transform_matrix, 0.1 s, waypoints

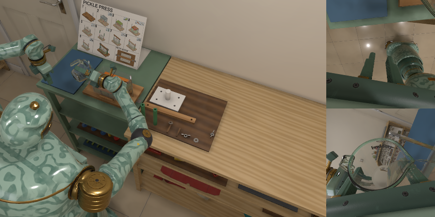R 533 233 181, 0 100 -8, 51 -7 -86, 85. L 398 329 186, -1 0 -100, -19 -98 0, 25. Base. Camera -49 -560 1123, 51 29 -81, 52 -85 2
right matrix: 0.859 0.513 -0.002 0.533 0.045 -0.071 0.996 0.233 0.511 -0.856 -0.084 0.181; gripper: 0.085
left matrix: 0.982 -0.190 -0.009 0.398 -0.190 -0.982 0.003 0.329 -0.009 -0.001 -1.000 0.186; gripper: 0.025
base: 0.000 0.000 0.000

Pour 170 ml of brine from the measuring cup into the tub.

right matrix: 0.818 0.575 0.007 0.531 0.081 -0.127 0.989 0.234 0.570 -0.808 -0.150 0.178; gripper: 0.075
left matrix: 0.981 -0.192 -0.010 0.398 -0.192 -0.981 0.007 0.329 -0.011 -0.004 -1.000 0.187
